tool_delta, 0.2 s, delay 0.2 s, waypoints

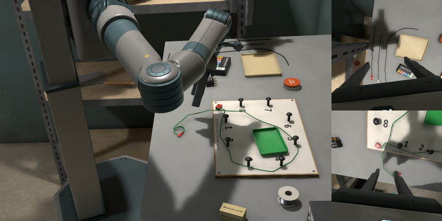R 35 785 1238, -27 96 1, -1 1 -100, 53. L 241 724 1718, 0 100 0, 30 0 -95, 128. Camera 867, -4 56 83, 100 8 0

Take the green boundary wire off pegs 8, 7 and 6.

R515559438498527500517 L500500500500500500500
